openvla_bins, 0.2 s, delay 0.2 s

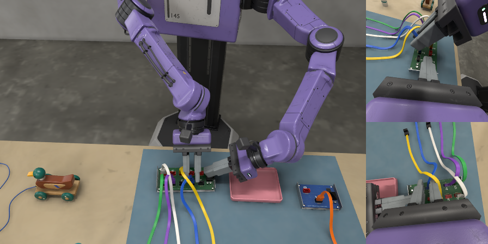R 24 143 798, 1 98 21, -100 2 0, 17. L 73 135 831, -86 35 37, -1 -73 68, 0. Camera 1531, -1 -69 -72

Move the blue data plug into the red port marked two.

128 129 128 128 128 128 46 128 128 128 128 128 128 0
